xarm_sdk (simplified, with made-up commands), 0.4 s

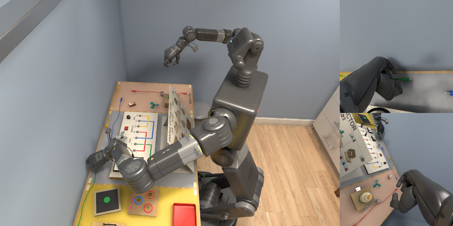R 447 -290 309, 13 -11 -99, 58 82 -1, 9, tips 18 29 107, 18 64 108, 7 43 74, -10 41 66, -21 39 60. L 560 339 40, 27 -24 -93, -66 -75 0, 9, tips 17 -30 106, 18 -64 107, 6 -44 74, -10 -40 66, -22 -39 60. Base. Camera -62 822 1118, 29 -65 -70, -90 -44 4
right.set_servo_cartesian([447.1, -290.1, 308.7, -179.2, 9.7, 144.9])
right.set_gripper_position(83)
right.move_thumb(17.5, 29.4, 106.6)
right.move_index(17.5, 64.1, 108.0)
right.move_middle(6.6, 43.4, 74.2)
right.move_ring(-9.8, 40.7, 65.8)
right.move_little(-21.2, 39.2, 59.7)
left.set_servo_cartesian([559.9, 339.3, 40.3, 179.9, -21.1, -41.3])
left.set_gripper_position(81)
left.move_thumb(17.4, -29.8, 106.2)
left.move_index(17.6, -64.3, 107.4)
left.move_middle(6.3, -43.6, 74.3)
left.move_ring(-9.9, -40.1, 65.8)
left.move_little(-21.5, -39.0, 59.6)
base.move(0.0, 0.0, 0.0)

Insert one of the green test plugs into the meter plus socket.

right.set_servo_cartesian([447.0, -290.0, 308.7, -179.2, 9.6, 144.9])
right.set_gripper_position(82)
right.move_thumb(17.5, 29.5, 106.6)
right.move_index(17.3, 63.8, 107.9)
right.move_middle(6.6, 43.5, 74.0)
right.move_little(-20.9, 39.3, 59.8)
left.set_servo_cartesian([563.3, 335.7, 34.6, 180.2, -21.7, -42.8])
left.set_gripper_position(94)
left.move_thumb(17.4, -27.8, 106.2)
left.move_index(17.6, -65.3, 107.4)
left.move_middle(6.2, -43.6, 74.7)
left.move_ring(-9.4, -40.3, 66.0)
left.move_little(-21.2, -38.7, 59.9)
base.move(0.0, -0.1, 0.0)
